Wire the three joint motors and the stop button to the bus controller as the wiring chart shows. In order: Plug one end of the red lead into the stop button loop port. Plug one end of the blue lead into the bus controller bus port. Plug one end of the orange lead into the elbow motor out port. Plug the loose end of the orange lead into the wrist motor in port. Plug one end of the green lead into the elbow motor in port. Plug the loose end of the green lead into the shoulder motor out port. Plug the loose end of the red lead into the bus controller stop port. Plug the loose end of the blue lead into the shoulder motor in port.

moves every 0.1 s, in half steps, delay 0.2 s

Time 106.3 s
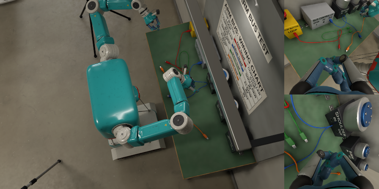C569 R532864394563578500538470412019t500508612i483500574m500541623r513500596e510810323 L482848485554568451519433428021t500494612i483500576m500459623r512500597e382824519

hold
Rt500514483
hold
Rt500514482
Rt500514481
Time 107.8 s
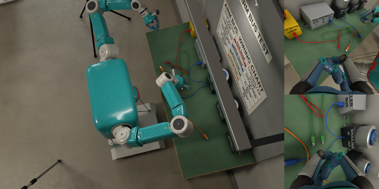C569 R516867403553579531575474439019t500509610i483500574m500541623r513500596e510812318 L482848485554568450518433428021t500494612i483500576m500459623r512500597e383825519

R426518543504434505500t500514482
R426522543504434505500t500514481
R428526544506434506500t500514480e508530507
R433530544504436505500
R445532542502446504500t500514483
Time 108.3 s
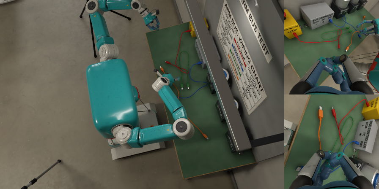C569 R495873415521579558598479494019t500509610i483500574m500541623r513500596e513820318 L482848485554568450518433428021t500494612i483500576m500459623r512500597e382824519

R455532537502458504500
R471526525503474502500t500514482
R485516514502488501500t500514481
R493506508t500514480
hold
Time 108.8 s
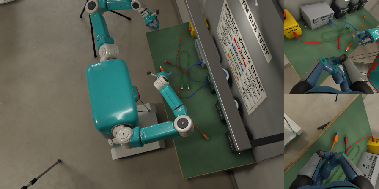C569 R484881423499578563595481525019t500508611i483500574m500541623r513500596e513827324 L482848485554568450518433428021t500494612i483500576m500459623r512500597e382824519

Rt500514483
hold
R498500503498500499500t500514482
R492508521495496497500t500514481
R486518540491492495500t500514480
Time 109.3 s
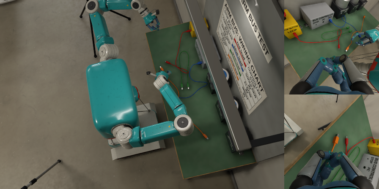C569 R484881424499578563595481526019t500508612i483500574m500541623r513500596e513827325 L482848485554568450518433428021t500494612i483500576m500459623r512500597e382824519

R486524547488492493500
R487522541491492492500t500514483
R491512523
R498502508498498499500t500514482
Rt500514481
